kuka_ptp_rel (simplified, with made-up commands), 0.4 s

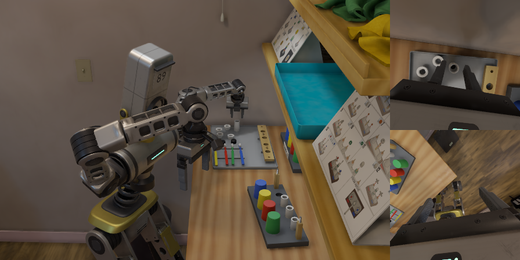R joints 153 33 -119 91 -40 101 -131, 367 -167 1230, 0 0 -100, 0 -100 0, 110. L joints 96 119 -94 58 -112 75 -124, 15 831 932, -16 37 -92, 91 41 0, 42. Torso joints 388. Base. Camera 936 -1092 1932, -47 76 -46, 85 52 -1

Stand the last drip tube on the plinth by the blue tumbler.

L: PTP_REL {A1 0.28, A2 -0.17, A3 -0.96, A4 -0.57, A5 0.32, A6 -0.75, A7 -0.11}
